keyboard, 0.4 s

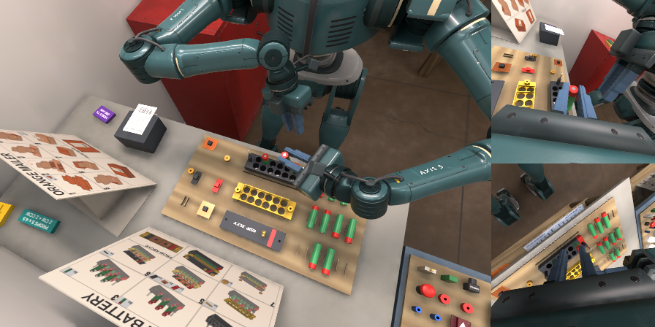R 67 534 357, 23 93 -28, 70 -36 -62, 23. L 40 528 272, -66 38 65, 64 -18 75, 17. Base. Camera 701, -10 89 44, 99 11 0

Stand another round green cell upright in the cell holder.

R> d13 r12 w15 q14 j21 L> a13 f54 w8 k3 e2 j9 x17
